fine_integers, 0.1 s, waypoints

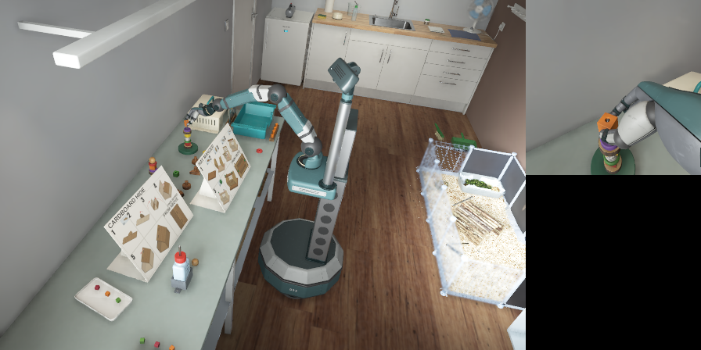R 797 -46 970, 51 45 -73, 66 -75 0, 12, tips 15 28 124, 15 65 125, 7 45 63. Base. Camera -3 1747 2074, 14 -79 -60, -97 -23 8
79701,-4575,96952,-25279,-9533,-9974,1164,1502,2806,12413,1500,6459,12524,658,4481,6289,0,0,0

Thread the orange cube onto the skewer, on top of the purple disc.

79721,-4566,94964,-25329,-9479,-9995,0,1624,4024,12117,1672,5251,12193,657,4487,6286,37,0,0
